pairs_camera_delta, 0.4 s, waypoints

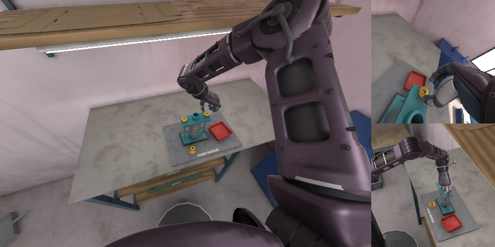R 104 -64 564, 0 62 78, 99 -11 8, 33, tips 13 17 104, 20 62 105, 5 62 105, -8 34 56, -18 33 50. Base. Head -7 52. Camera 1518, 0 -62 -78

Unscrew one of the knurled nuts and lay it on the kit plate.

position x=+2 y=+13 z=+22 rotation rx=-0.2 ry=+0.0 rz=+0.0 grip=+1 thumb thumb_x=+0 thumb_y=+0 thumb_z=+0 index index_x=+0 index_y=-1 index_z=+0 middle middle_x=+0 middle_y=+0 middle_z=+0 ring ring_x=+1 ring_y=+0 ring_z=+0 little little_x=+0 little_y=+0 little_z=+0 | base forward=+0 left=+0 turn_left=+0.0
